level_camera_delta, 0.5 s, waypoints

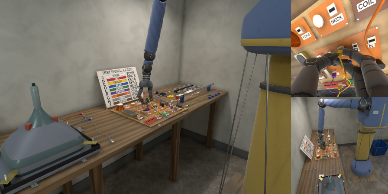R -3 451 1349, -6 98 -21, 93 13 33, 0, tips 0 -15 176, 15 17 178, -15 -5 173. Base. Camera 1232, 0 29 96, 100 0 0

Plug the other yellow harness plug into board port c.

R500511499500500500500t500521491i500469485m500493496 B500500500
